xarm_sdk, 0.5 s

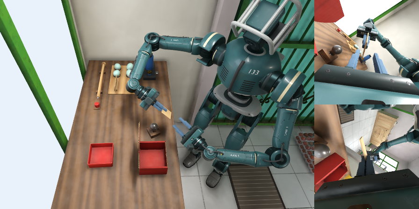R 419 -197 1005, -26 86 -43, -68 15 71, 2. L 426 -94 998, -5 -99 15, -68 15 72, 40. Base. Camera 1012 258 1878, -51 -43 -74, -69 72 5
right.set_servo_cartesian([419.2, -196.9, 1005.4, 121.2, 33.5, -144.6])
right.set_gripper_position(15)
left.set_servo_cartesian([425.9, -94.2, 997.6, 77.9, -42.7, 5.3])
left.set_gripper_position(307)
base.move(0.0, 0.0, 0.0)

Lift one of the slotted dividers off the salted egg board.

right.set_servo_cartesian([419.3, -197.4, 1004.9, 121.3, 33.4, -144.4])
right.set_gripper_position(0)
left.set_servo_cartesian([426.6, -128.8, 999.5, 77.6, -43.1, 5.6])
base.move(-0.1, 0.1, 0.0)
